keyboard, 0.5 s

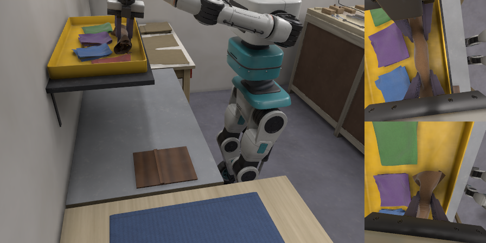R -251 383 1220, -11 98 -15, 97 14 20, 32. L -224 383 1100, -16 98 9, 97 14 21, 27. Base. Camera 756, 1 56 83, 100 -1 0

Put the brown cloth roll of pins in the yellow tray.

R> a1 f2 i1 l1 z15 L> f2 l1 z15
